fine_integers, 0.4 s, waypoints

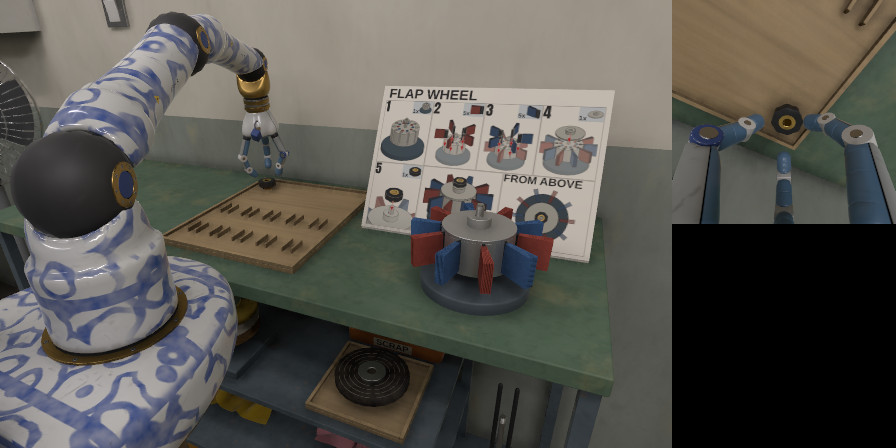R 679 217 62, 7 1 -100, 1 100 1, 52, tips 0 -34 147, 29 17 147, -29 17 146. Base. Camera -208 -443 411, 80 42 -43, 45 -89 -5
67851,21697,6222,103,30706,161,5184,0,-3400,14694,2928,1693,14663,-2943,1693,14634,0,0,0

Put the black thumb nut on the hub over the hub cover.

67720,21791,4852,99,30708,156,5198,0,-3407,14692,2949,1719,14664,-3000,1734,14639,12,2,0
